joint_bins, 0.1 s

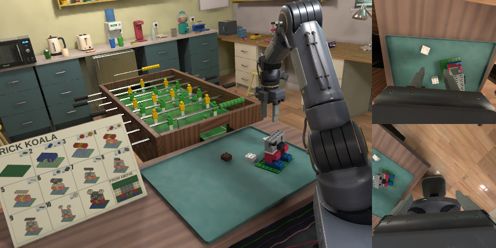R joints 91 -42 96 82 22 95 8, 376 -34 380, 0 0 -100, 0 -100 0, 110. L joints -4 31 -29 88 -6 58 -61, 484 371 150, -1 0 -100, -68 -73 1, 48. Torso joints 572. Base. Camera -637 341 642, 86 29 -41, 28 -96 -10

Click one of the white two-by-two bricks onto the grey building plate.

128 128 128 128 128 128 128 255 135 138 133 121 129 123 116 110 128 128 128 128
